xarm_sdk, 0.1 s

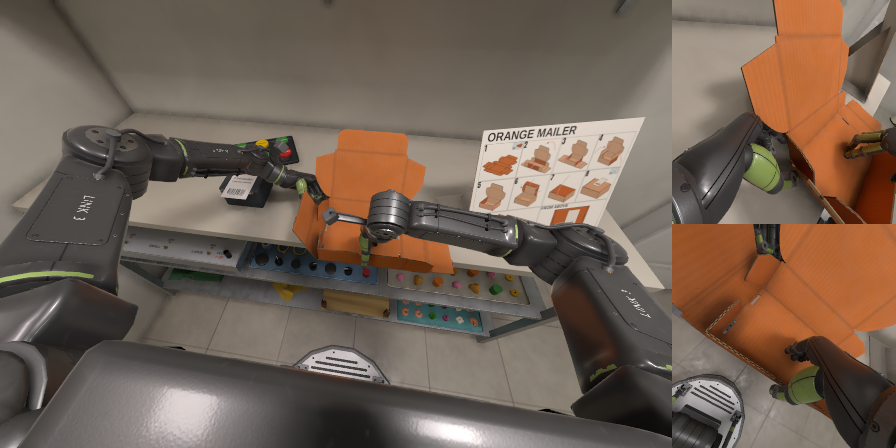R 374 -25 893, -33 0 -94, 94 3 -33, 59, tips 17 30 127, 20 106 124, 3 101 124, -13 107 122, -28 104 102. L 526 118 900, -53 -61 -59, -84 47 27, 30, tips 15 -15 124, 15 -77 125, 6 -43 74, -10 -40 66, -21 -39 60. Base. Head 8 54. Camera 93 12 1408, 59 8 -80, 14 -99 0
right.set_servo_cartesian([374.4, -24.9, 893.4, -160.6, -0.5, 91.6])
right.set_gripper_position(521)
right.move_thumb(17.5, 29.6, 126.5)
right.move_index(20.2, 105.9, 124.1)
right.move_middle(2.8, 100.9, 123.7)
right.move_ring(-13.2, 106.8, 121.9)
right.move_little(-28.3, 104.4, 102.2)
left.set_servo_cartesian([525.5, 117.7, 900.3, 155.2, -49.5, -100.0])
left.set_gripper_position(266)
left.move_thumb(14.6, -15.4, 124.4)
left.move_index(15.3, -77.4, 125.4)
left.move_middle(6.2, -43.4, 74.3)
left.move_ring(-10.1, -40.3, 66.2)
left.move_little(-21.3, -39.1, 59.6)
base.move(0.0, 0.0, 0.0)
head.move(8.1, 53.6)

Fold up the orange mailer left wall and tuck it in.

right.set_servo_cartesian([368.9, -26.5, 879.8, -156.6, -0.3, 92.1])
right.set_gripper_position(511)
right.move_thumb(16.7, 31.4, 126.2)
right.move_index(21.1, 106.0, 123.6)
right.move_middle(3.9, 102.3, 124.6)
right.move_ring(-12.9, 107.1, 121.9)
right.move_little(-28.4, 104.3, 102.0)
left.set_servo_cartesian([518.8, 107.2, 902.8, 155.3, -51.4, -101.7])
left.set_gripper_position(246)
left.move_thumb(16.9, -17.9, 124.4)
left.move_index(15.3, -77.6, 125.5)
left.move_middle(6.2, -43.4, 74.2)
left.move_ring(-10.1, -40.4, 65.4)
left.move_little(-20.6, -39.1, 59.7)
